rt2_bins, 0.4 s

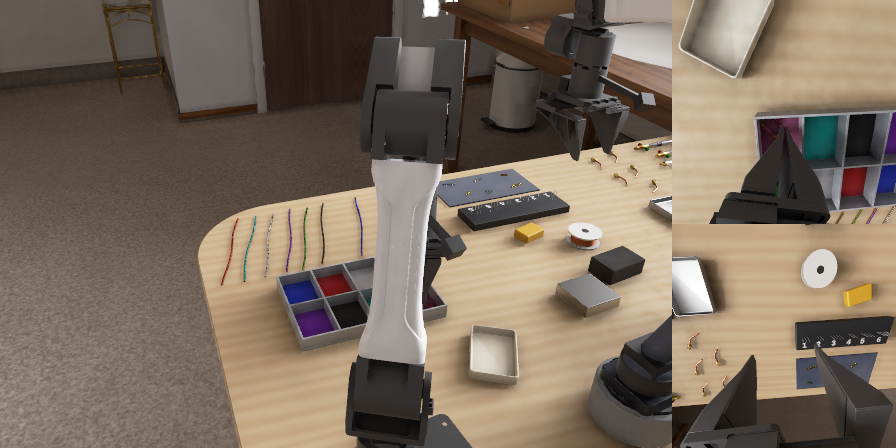R 397 -295 117, -4 5 -100, -4 100 6, 75. L 266 132 22, -19 10 -98, 33 94 3, 3. Camera -296 510 564, 78 -34 -52, -41 -91 -1

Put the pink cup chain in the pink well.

0 128 128 128 128 128 128 0 128 128 128 128 128 128 195
